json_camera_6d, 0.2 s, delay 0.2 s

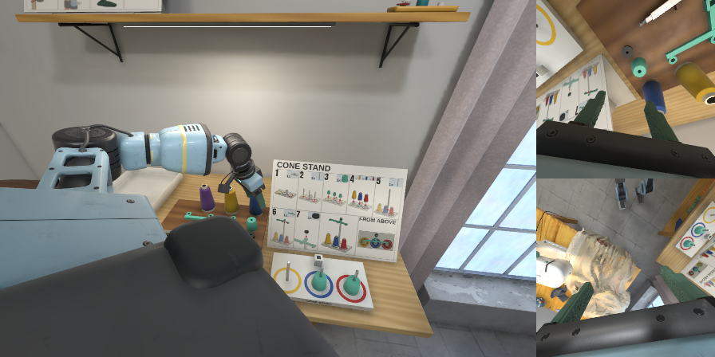R 381 114 80, 0 82 57, -61 -45 65, 110. L -41 68 744, 22 71 67, -60 -45 66, 64. Base. Head 53 34. Camera 637, 0 -83 -56
{"right": {"position": [0.381, 0.114, 0.080], "rotation": [-0.795, 0.345, -0.498, -0.606, -0.452, 0.654], "gripper": 0.110}, "left": {"position": [-0.041, 0.068, 0.744], "rotation": [-0.772, 0.547, -0.323, -0.596, -0.450, 0.664], "gripper": 0.064}, "base": [0.000, 0.000, 0.000], "head": [0.919, 0.600]}

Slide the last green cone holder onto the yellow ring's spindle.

{"right": {"position": [0.381, 0.114, 0.080], "rotation": [-0.795, 0.344, -0.499, -0.606, -0.452, 0.655], "gripper": 0.110}, "left": {"position": [-0.058, 0.116, 0.800], "rotation": [-0.753, 0.598, -0.274, -0.599, -0.452, 0.661], "gripper": 0.064}, "base": [0.000, 0.000, 0.000], "head": [0.919, 0.601]}
